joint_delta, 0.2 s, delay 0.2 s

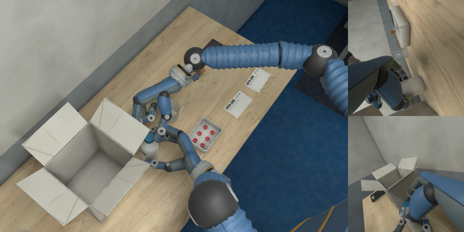R joints 90 32 82 69 -34 -45 -5, 771 -11 209, -42 64 -64, 84 55 -1, 14, tips 30 47 198, 29 102 200, 11 73 101, -18 69 90. L joints 113 -15 29 105 -159 -74 77, 759 -13 78, 83 47 -31, -50 87 0, 64, tips 27 -29 198, 37 -119 200, 7 -119 200, -22 -119 194. Torso joints 336. Camera 416 380 1329, 26 -40 -88, -80 -61 4

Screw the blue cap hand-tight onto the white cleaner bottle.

R629554309710421801757487t501525493i504475492m500500499r500500500 L500501499500499501501482t502474495i500514498m499507498r500506499
